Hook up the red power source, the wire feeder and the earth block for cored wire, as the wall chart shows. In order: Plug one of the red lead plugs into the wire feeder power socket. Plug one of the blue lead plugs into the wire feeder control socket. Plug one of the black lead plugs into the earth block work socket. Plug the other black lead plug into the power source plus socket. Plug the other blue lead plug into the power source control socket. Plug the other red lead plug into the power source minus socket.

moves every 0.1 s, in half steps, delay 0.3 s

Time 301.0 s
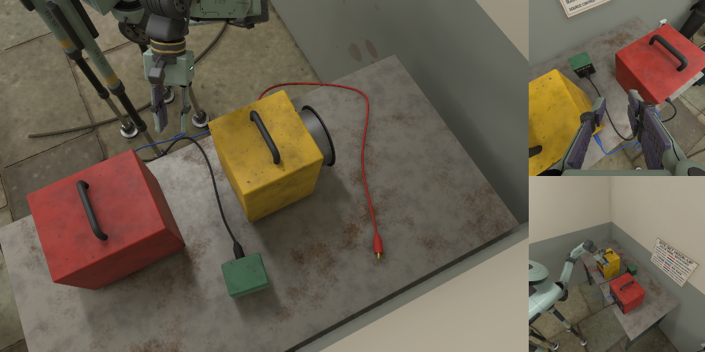C570 R457686345491581442401500516036e493701436

R520482487
R507494495
hold
hold
hold
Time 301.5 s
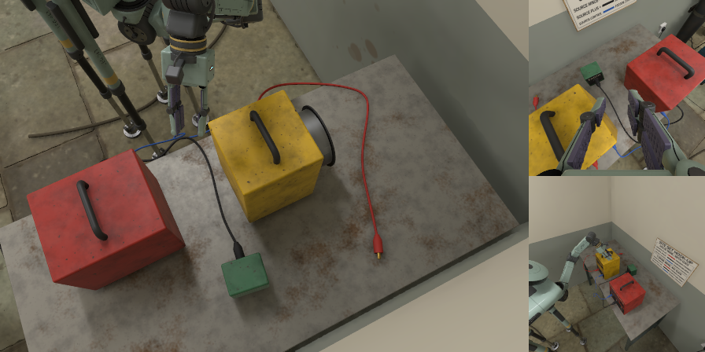C570 R466677339490581442402502520036e490696432

B502503500
B507509500
B513516500
B518522500
B522528500
B526533500
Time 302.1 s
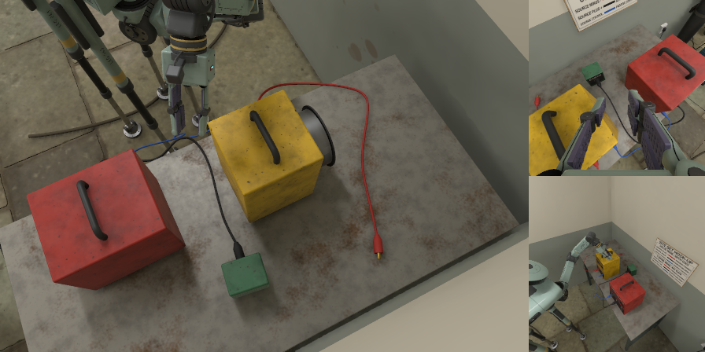C570 R467677339491581441402503519036e491696433

R504500501 B529536500
B531539501
B532541501
B532541500
B532541500
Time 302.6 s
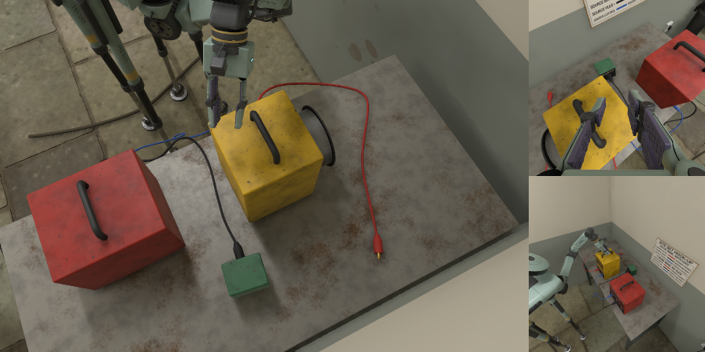C570 R487677344491580441402503519036e511696437

B531539500
B529535500
B525531500
B521526500
B516521500
